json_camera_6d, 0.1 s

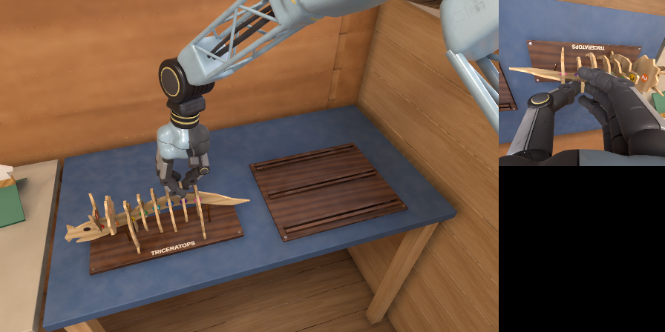R -166 39 840, -17 76 62, -94 7 -34, 1, tips 0 -12 176, 30 1 176, 0 11 179, -30 4 176. Camera 778, -1 -73 -68
{"arm": {"position": [-0.166, 0.039, 0.840], "rotation": [0.298, 0.643, -0.705, -0.940, 0.068, -0.335], "gripper": 0.001, "thumb": [0.000, -0.012, 0.176], "index": [0.030, 0.001, 0.176], "middle": [0.000, 0.011, 0.179], "ring": [-0.030, 0.004, 0.176]}}

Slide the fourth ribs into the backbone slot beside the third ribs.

{"arm": {"position": [-0.167, 0.041, 0.841], "rotation": [0.298, 0.643, -0.705, -0.940, 0.068, -0.335], "gripper": 0.000, "thumb": [0.000, -0.009, 0.175], "index": [0.030, 0.002, 0.175], "middle": [0.000, 0.006, 0.177], "ring": [-0.030, 0.004, 0.176]}}
